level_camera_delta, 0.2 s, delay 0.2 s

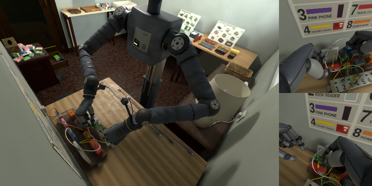R -173 625 348, 37 81 -46, -59 -17 -79, 0, tips 15 40 125, 16 56 126, 7 44 67, -10 42 60, -22 40 54. L -90 619 306, -45 82 34, 64 4 77, 14, tips 16 -26 124, 16 -66 125, 7 -44 74, -10 -40 66, -21 -39 59. Base. Camera 856, 9 72 69, 99 -12 0

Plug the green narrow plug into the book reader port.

R506495512495496500501t501507498i501494498m500500499r500500499l501500499 L465487521501513505501t499500500i499498500m499500500r500499501l501500500 B500500500
